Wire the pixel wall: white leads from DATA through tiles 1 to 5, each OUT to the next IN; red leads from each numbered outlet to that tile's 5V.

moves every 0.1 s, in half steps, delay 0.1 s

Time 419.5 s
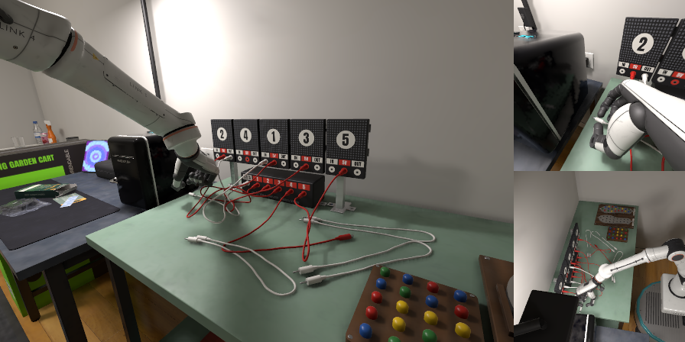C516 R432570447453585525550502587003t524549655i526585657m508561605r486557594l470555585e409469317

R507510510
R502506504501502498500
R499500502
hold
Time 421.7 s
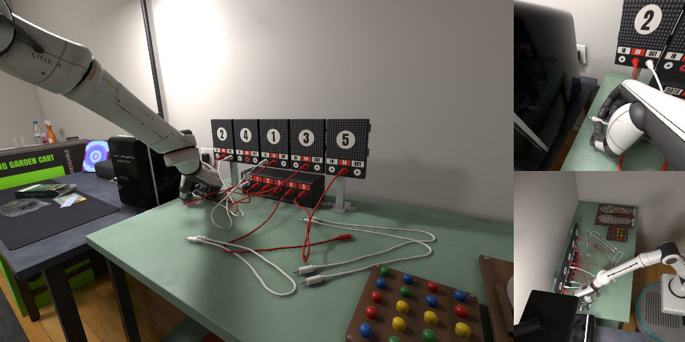C516 R435581453457585531558499581000t525552654i526581657m509561605r486557594l470555585e410474325

Rt500502499i501496498m500501499r500500498l500500499
Rt500506497i501493496m500500495r500500496l501500496
Rt500508497i501491496r500500496
Rm500500495r500500496l501501496
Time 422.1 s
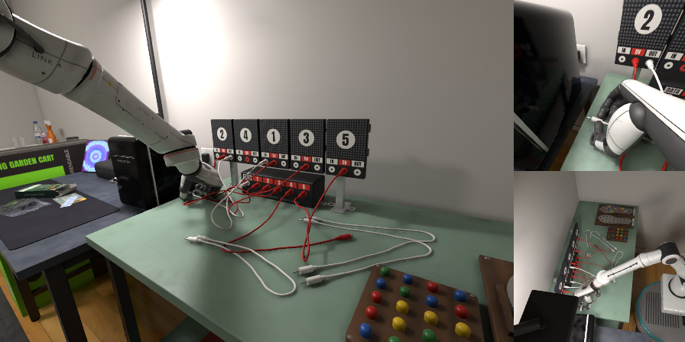C516 R435581453457585531558499581000t525552654i526579656m509562603r486557592l470555583e410474325

Rm500500496r500500496l501501496
Rm500500496r500500496
Rm500500496r500501496l500501497
Rm500500496r500501496l500501497
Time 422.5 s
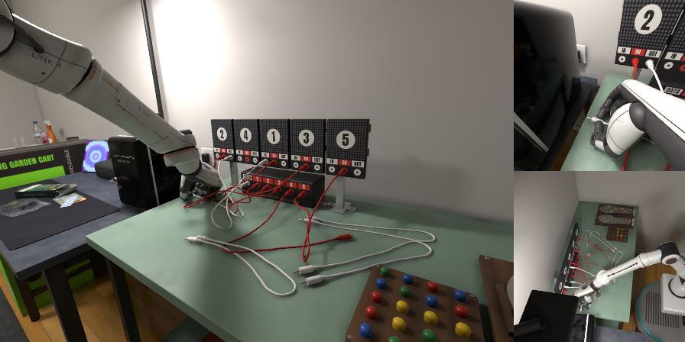C516 R435581453457585531558499581000t525553654i526578656m509562597r486557587l470556578e410474325

Rm500500496r500501496l500501497
Rm500500496r500501496l500501497
hold
Rm500501497r499502498l500501498
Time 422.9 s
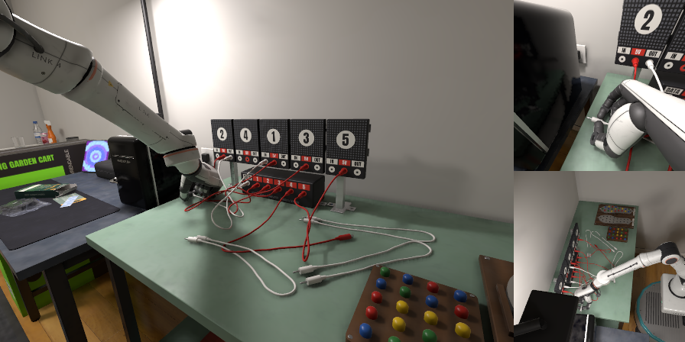C516 R435581453457585531558499581000t525553654i526578656m509562592r486558582l470558574e410474325

hold
Rm500502498r499502498l500501499
R496498499500498500500
R496492499
R495486497500496500500t501506498i501494498r500501499
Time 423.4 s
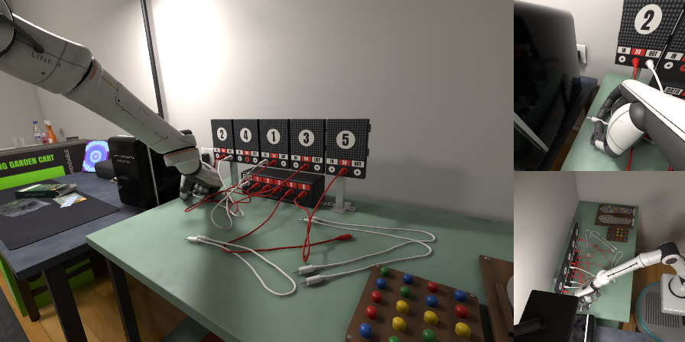C516 R434581453457585531558499582000t524553654i526578656m509564589r485560580l469559572e410474325

R490482490500494500500t501504499i501497499
R480484476500490500500t501503499m500500501r500501500l501500501
R471488462500486500500t501504498i501496498m500500502r500500501
R466492451500484500500l501499501
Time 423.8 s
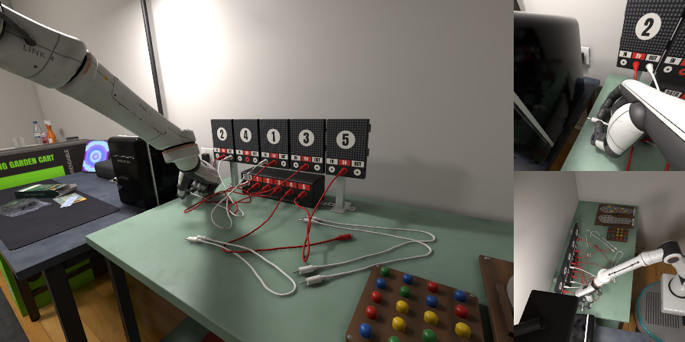C516 R432578450456585529554499584000t524553655i526579657m509564589r486561579l469559572e410472322

R464494447499482502500t500505498i500495498
R462496443499480502500t501506498
R465496443499480502500t501507497i501494497m500500499r500500499l500501499
R471498440498480499500i501493496
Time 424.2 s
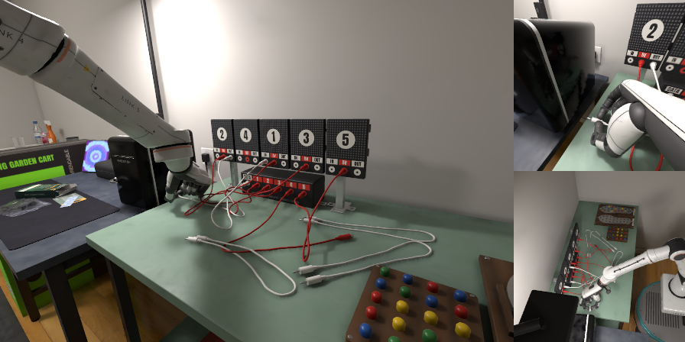C516 R425576439453585523543499590000t524553655i526579657m509564590r486561581l469559573e408468315

R477500436498480499500t501508496i502492495
R482502436499482502500
R484504437499482502500
R483504434497480500500i501492496
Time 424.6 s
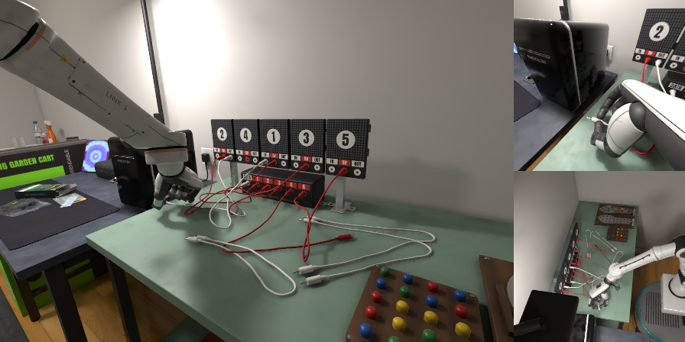C516 R420575425450585517531499595000t524553655i526578657m509564589r486561580l469560572e406464307

R488502435497480500500
R498500434499482502500
R507500436499486502500
R513500433497488500500
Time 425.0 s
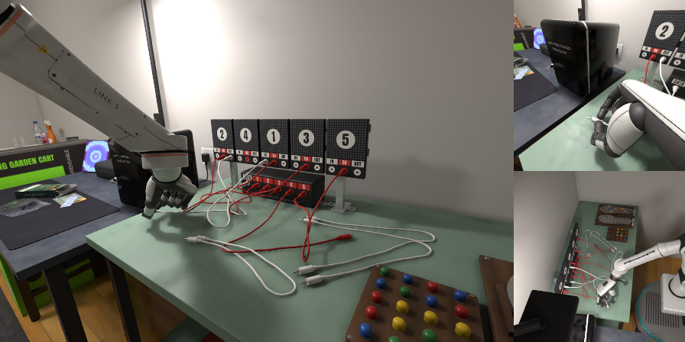C516 R418575412449585511519499598000t524553655i526578657m509564589r486561580l469560572e405462301

R518498437497488500500
R521498436497490500500
R525496437497492500500
R532490444498498499500
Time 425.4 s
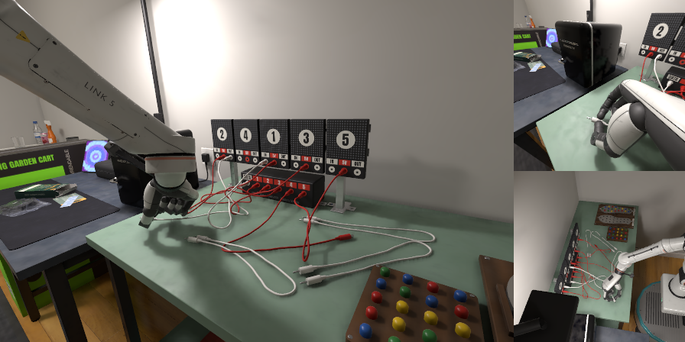C516 R421574398448585507511499599000t524553655i526578657m509564589r486561580l469560572e404460295

R539484449498504496500
R544480453498508496500
R544478460497508498500
R535484468497506498500
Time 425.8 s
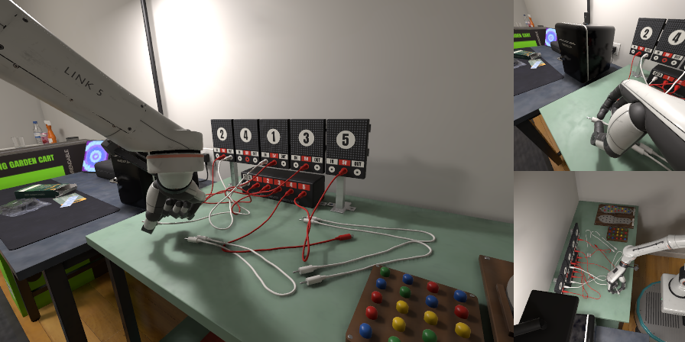C516 R430571385449586508513499599000t524553655i526578657m509564589r486561580l469560572e402459288

R525490479498506496500
R511496491
Rr499501499
R499502502t500505498i501495498m500500499
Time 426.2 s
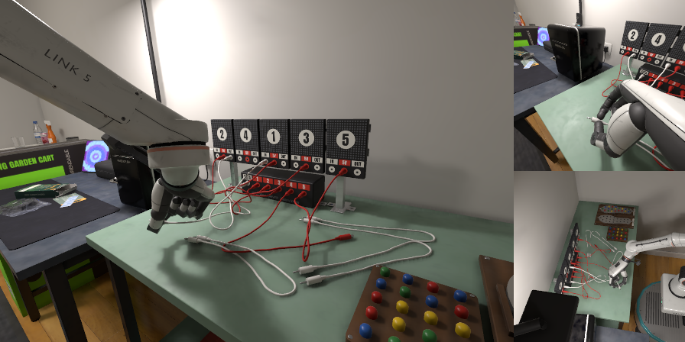C516 R436568380451587510518499598000t524553655i526578657m509564589r486561580l469560572e400458285

Rt500503498i501496498
Rm500500501r500500501l501499501
hold
R498502499m500500502r500499501
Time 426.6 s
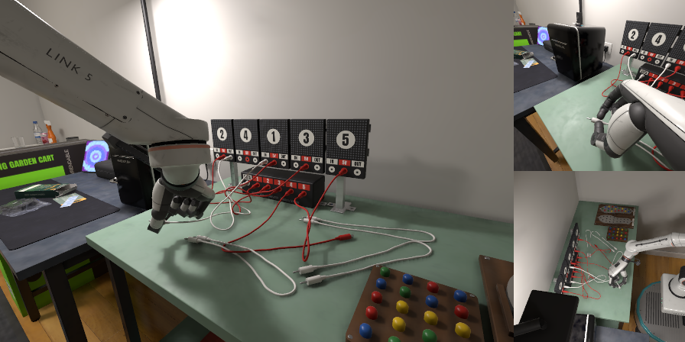C516 R436568380451587509517499598000t524553655i526579657m509564589r485561579l468560572e400458285

hold
hold
R505496503501508498500
R514488505503516492500
R525476506507530487500
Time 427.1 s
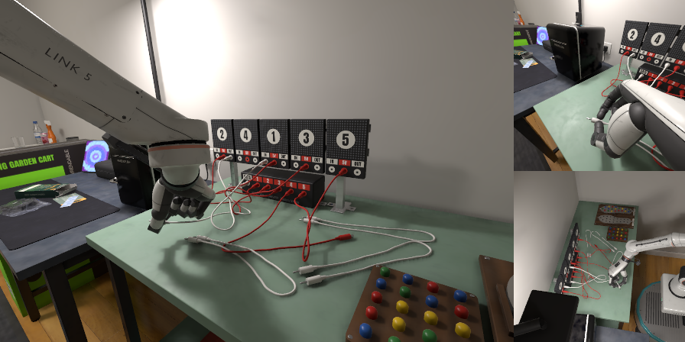C516 R437568380451587510519499598000t524553654i526578657m509564591r486560581l469559573e399458284

R534468507509542484500t501505498l501500501
R543464509511548481500i501495498l501500500
R549462511511550481500t501506498i501494497m500500499r500501499
R552462513513554482500t501507497
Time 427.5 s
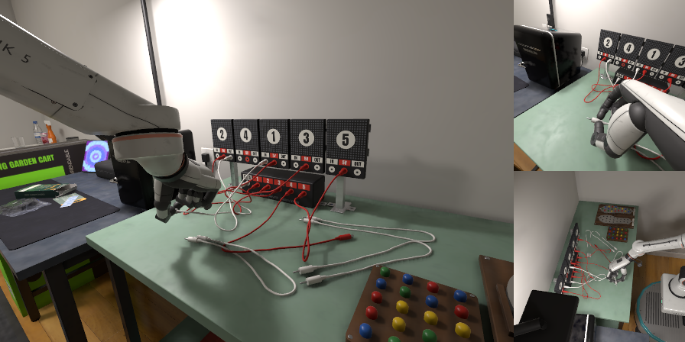C516 R445561382466590528545490589000t524553654i526578657m509564591r486560581l469559573e389457275

R556464515512554484500t501508497i501493496l500501499
R560466516509554484500t501509496i501492496m500500499
R563466518508556486500
R562470520507556490500t501508496
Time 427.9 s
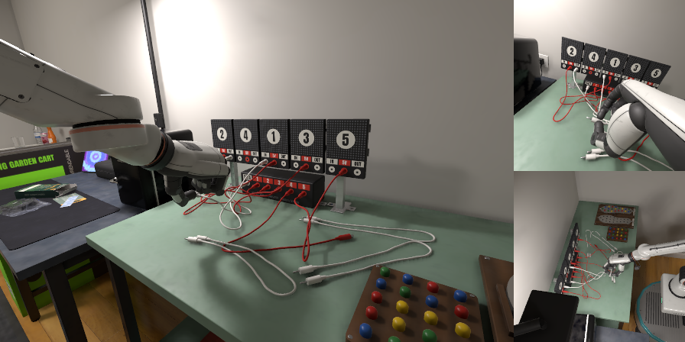C516 R458554386487590542570478568000t524553655i526578657m509564590r486561580l469559572e382458267

R560472519506554492500
R561474521503556492500
R563478523502556494500
R561486524502556497500
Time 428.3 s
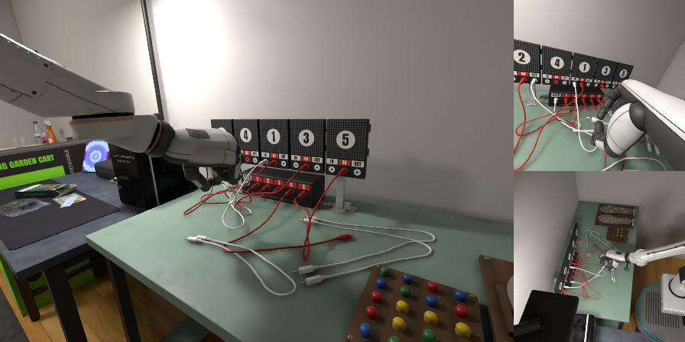C516 R473548390511588547590471533000t524553655i526578657m509564589r486561580l469560572e387457270

R560488523501558498500
R559492525503558500500
R556496525503558500500
R553500523504558501500
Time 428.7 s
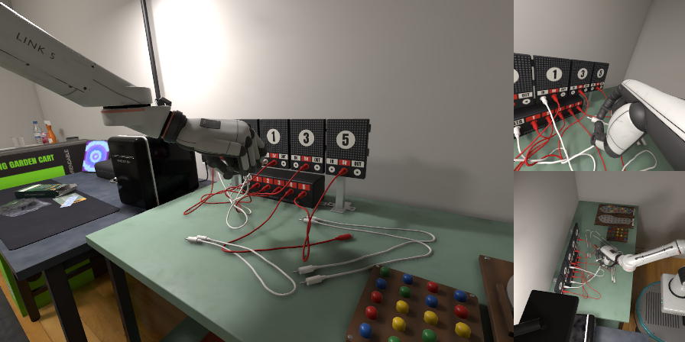C516 R490544395532587538595470489000t524553654i526578657m509564589r486561580l469560572e395458286

R550502523506556502500
R547508531506548502500
R547514541504538501500
R549520552503524500500
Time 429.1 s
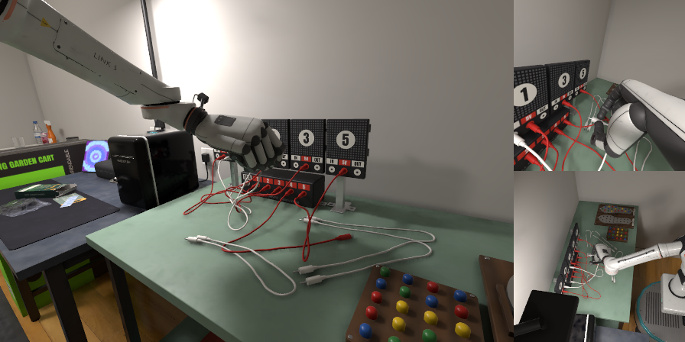C516 R501543398543586527585472454000t524553654i526578657m509564589r486561580l469560572e404464307

R549522562
R543522563501502498500
R535520554
R524516539
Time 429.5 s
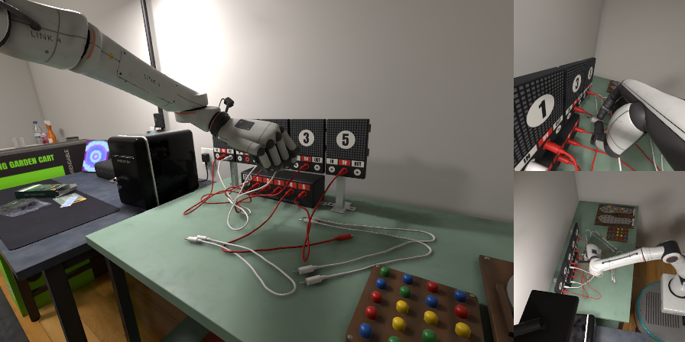C516 R513548411546586521577474442000t524553654i526578657m509564589r486561580l469560572e412475324

R515510523
R506502512
Rt501507497i502493496r500500499
Rt500504498i501495497
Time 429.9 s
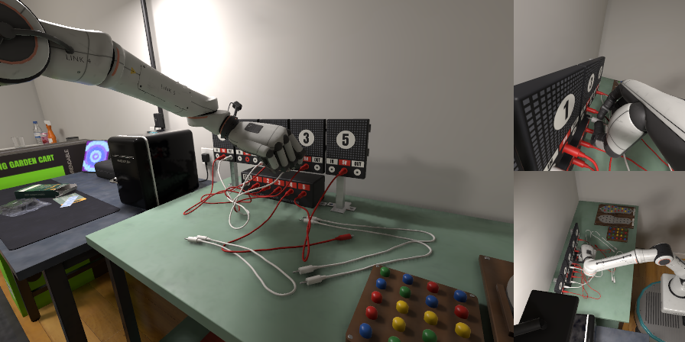C516 R517551417546586522577474442000t524553654i526578657m509564589r486561580l469560572e415480330

Ri500496498m500500501
Ri500496498r500500501l501499501
Rm500500502
hold
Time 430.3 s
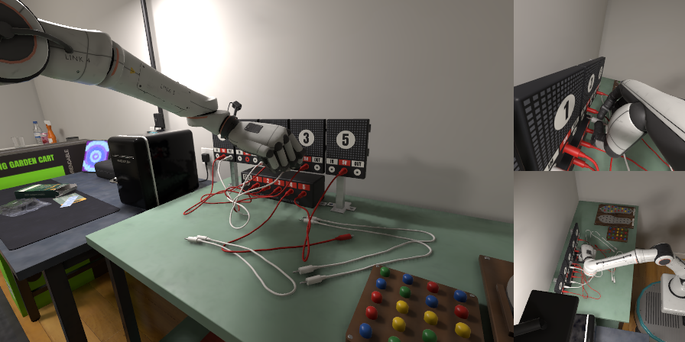C516 R517550417546586522577474442000t524553655i526578657m509564589r486561579l469560572e415479329

hold
hold
hold
R499500502500500503500
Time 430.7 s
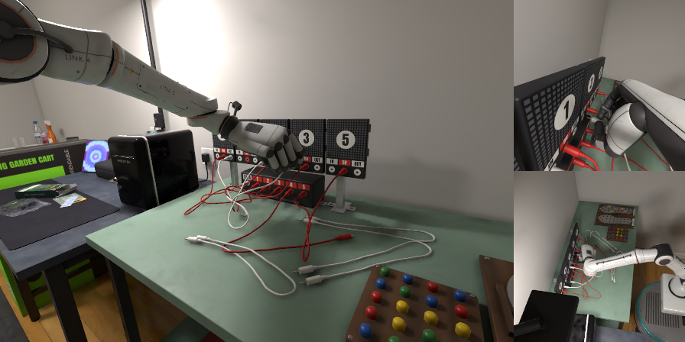C516 R517550417546586522577474442000t524553654i526578657m509564591r486561581l469559573e415479329

R499500504500500507500
R501500506500500507500
R501500506500500507500
hold
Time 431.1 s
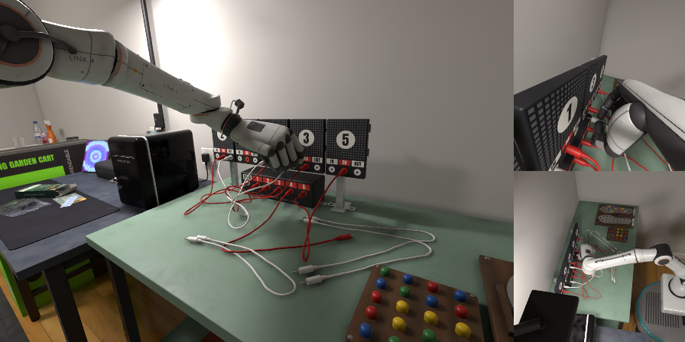C516 R518551418543588522578477442000t524553654i526578657m509564591r486561581l469559573e416480330

hold
R494500501500500500500
hold
R497500500
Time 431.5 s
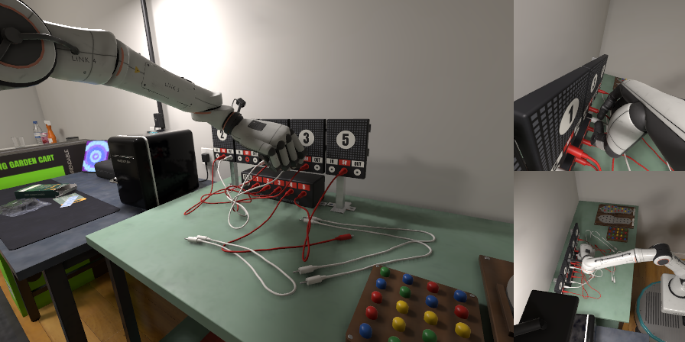C516 R517550419541588522578478442000t524553654i526578657m509564591r486561581l469559573e416481330

R500500500498500503500
R500502503497500505500
R502502504498500503500
R501502506499500502500
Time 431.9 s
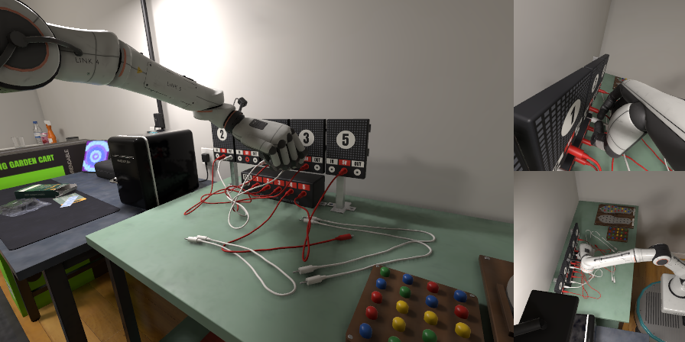C516 R518551419539590521579479442000t524553654i526578657m509564591r486561581l469559573e417482331

R499496504
R498496503
R498498503
hold
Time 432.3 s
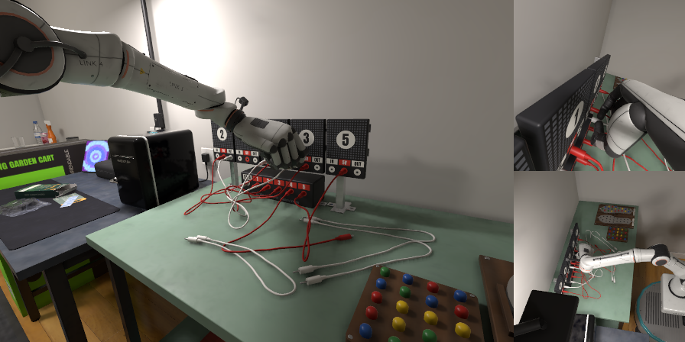C516 R518550420538590520579479442000t524553654i526578657m509564591r486561581l469559573e418483332

R499502502500500500500
R500502500i501495497
R500502500t501505498i501494497m500500499
Rt501506498r499500499
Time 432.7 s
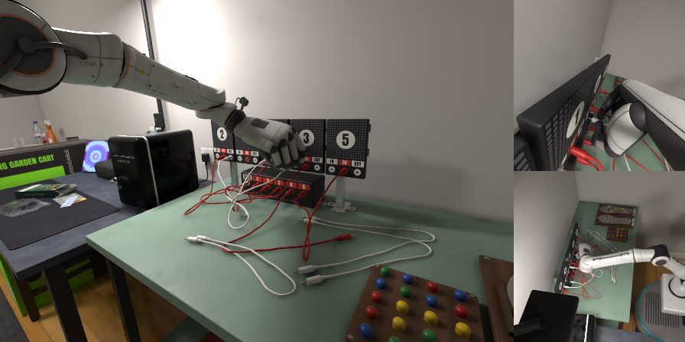C516 R518550420538590520579480442000t524553654i526579657m509564591r486561581l469559573e418483332

R499500502t501507497i501493496
Rt502508497i502492496m500500499r500501499l500501499
Rr500501499
hold
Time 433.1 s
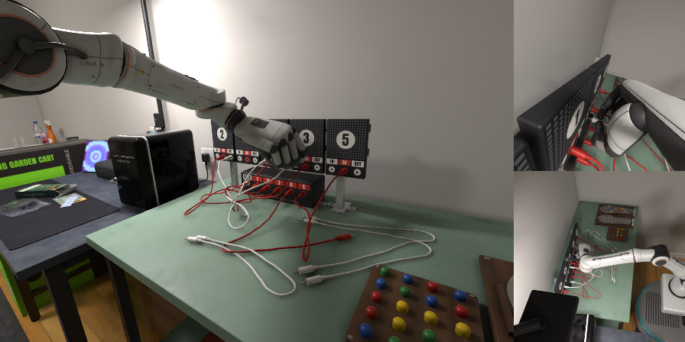C516 R518550420538590520579480442000t523553654i526578657m509564590r485561580l469559573e418483332

R499502502
hold
R500504500
hold
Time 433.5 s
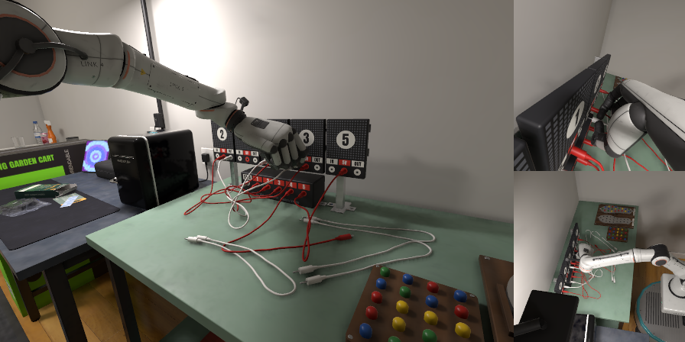C516 R518550420538590520579480442000t523553654i527579657m509564589r486561580l468560572e418483332

R500504500
R499502502t501505498i500494497
Rt501503499i500496498
R499500502m500500501l501499501
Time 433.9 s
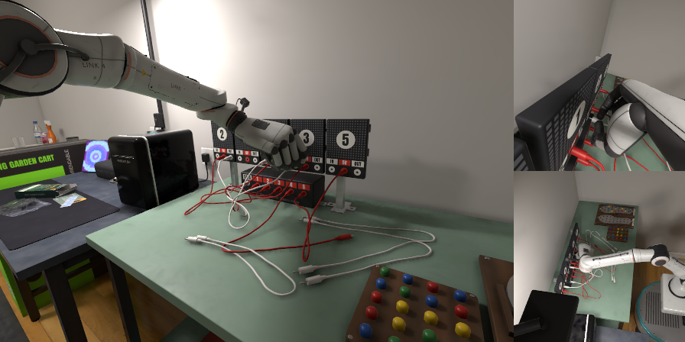C516 R519551420538590520579480442000t524553655i527579657m509564589r486561580l468560572e418483332

Rr500499501
Rt501504498m500500502
hold
Rt501505498i501495497r500500501l501500501
Rt502508496i502492495
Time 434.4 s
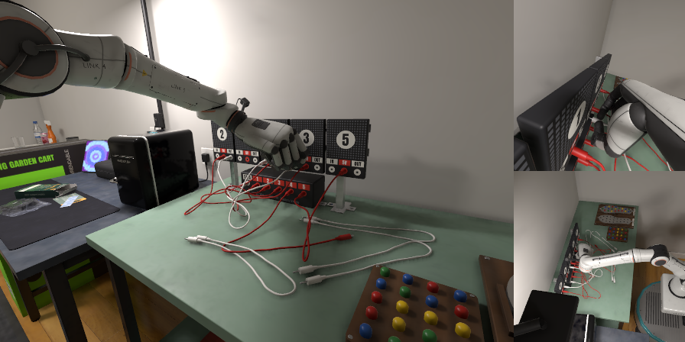C516 R519551420538590520579480442000t524553655i526579657m509564591r486560581l469559573e418483333

Rt502510495i502490494
Rm500500499r500501499l500500499
Rt502513494i502488493
Rt502510495i502490494m500500498r499501498
hold
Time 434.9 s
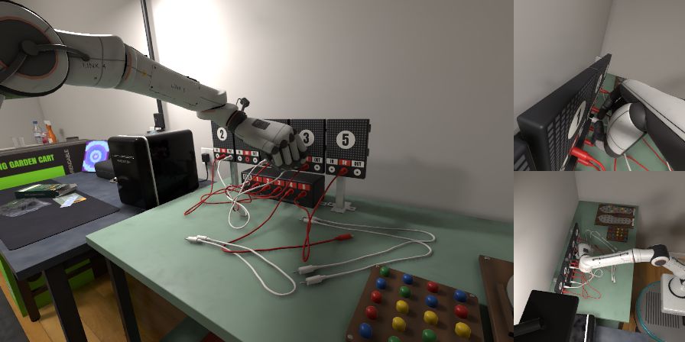C516 R519551420538590520579480442000t524553655i526578657m509564590r486561580l469559573e418483333

R499500502l501501499
R500498503r500500499
Rt502511495i502489494
R499498504t502514494i502487493
R499498504t503516492i503485491
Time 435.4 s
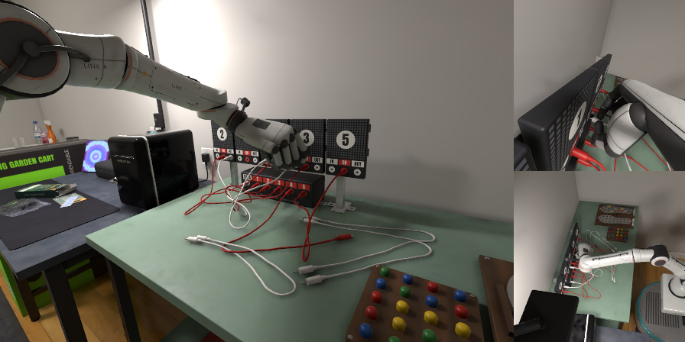C516 R519551420538590520579480442000t524553654i526578657m509564589r485561579l469560572e418484333

R499498504t503518491i503483490
R501498506t504519490i504480488
R500496507t504521488i501478485
hold
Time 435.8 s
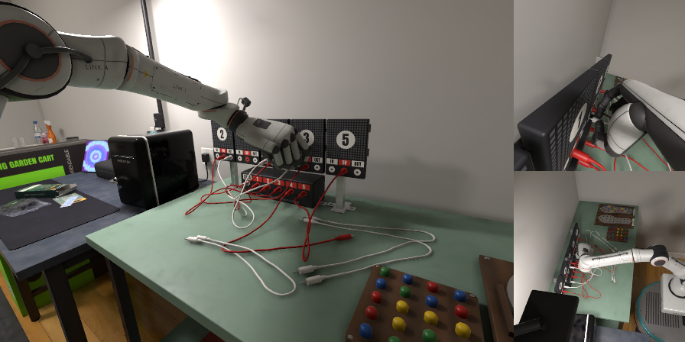C516 R520551420538590520578480441000t522555654i530579658m509564589r486561579l469560572e419484333

R499498502
Ri505479486
hold
hold
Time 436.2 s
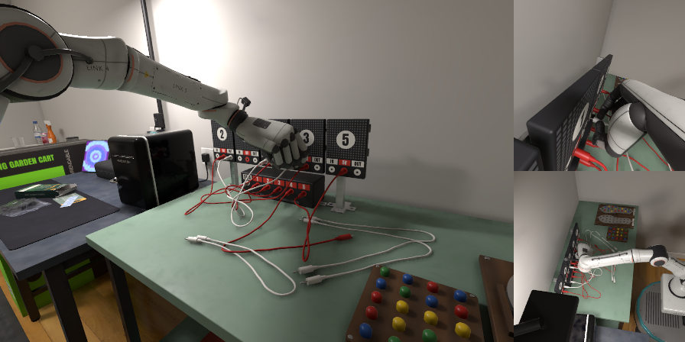C516 R520551421538590520579480442000t522554654i526579657m509564589r486561579l469560572e419485334

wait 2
R499496502t508525485i506474482
R500496503t508526484i506473481
R499496504
hold
